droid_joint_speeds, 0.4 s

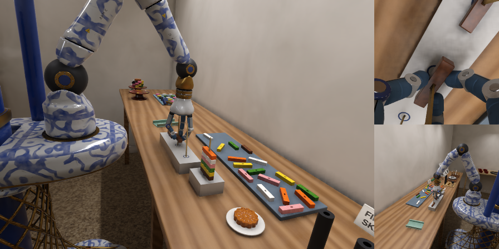R joints -1 23 1 124 0 35 2, 422 17 78, -4 0 -100, 100 2 -4, 21, tips 0 -18 147, 16 10 146, -16 9 146. Torso joints 527. Base. Camera 168 -730 383, 34 89 -31, 94 -33 7

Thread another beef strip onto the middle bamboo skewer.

[0.00, 0.01, 0.00, 0.00, 0.00, -0.02, 0.00, 0.96, 0.000, -0.004, 0.002, 0.000, 0.000, 0.000, -0.004, 0.003, 0.002, 0.000, 0.000, 0.000, 0.000]
